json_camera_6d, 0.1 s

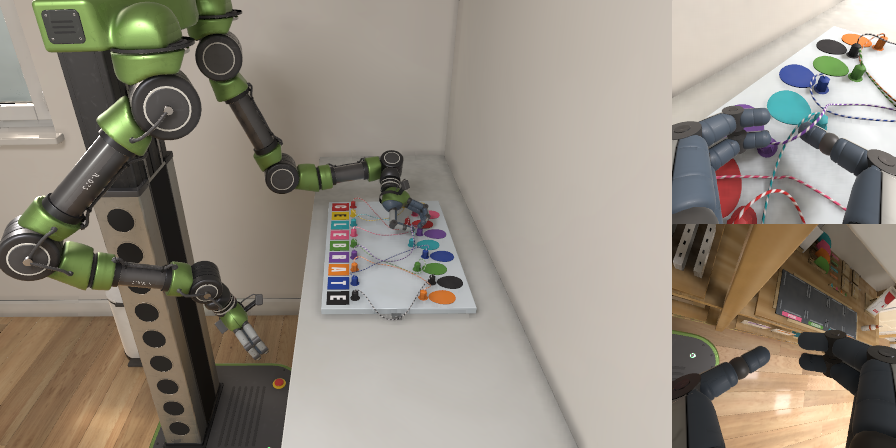R -176 317 1178, 60 80 3, 18 -10 -98, 26, tips 0 -22 129, 12 21 130, -12 21 131. L 241 14 1413, 56 76 -34, -80 38 -46, 25, tips 0 22 130, 12 -21 131, -12 -19 129. Base. Camera 1629, -3 -87 -50
{"right": {"position": [-0.176, 0.317, 1.178], "rotation": [0.776, -0.595, 0.208, 0.184, -0.103, -0.978], "gripper": 0.026, "thumb": [0.000, -0.022, 0.129], "index": [0.012, 0.021, 0.130], "middle": [-0.012, 0.021, 0.131]}, "left": {"position": [0.241, 0.014, 1.413], "rotation": [0.218, -0.530, -0.819, -0.801, 0.383, -0.461], "gripper": 0.025, "thumb": [0.000, 0.022, 0.130], "index": [0.012, -0.021, 0.131], "middle": [-0.012, -0.019, 0.129]}, "base": [0.000, 0.000, 0.000]}

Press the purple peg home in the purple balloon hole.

{"right": {"position": [-0.175, 0.317, 1.178], "rotation": [0.777, -0.593, 0.210, 0.185, -0.103, -0.977], "gripper": 0.026, "thumb": [0.000, -0.022, 0.129], "index": [0.012, 0.021, 0.130], "middle": [-0.012, 0.021, 0.131]}, "left": {"position": [0.235, 0.010, 1.414], "rotation": [0.222, -0.529, -0.819, -0.801, 0.380, -0.462], "gripper": 0.064, "thumb": [0.000, 0.039, 0.140], "index": [0.012, -0.039, 0.141], "middle": [-0.012, -0.055, 0.143]}, "base": [0.000, 0.000, 0.000]}
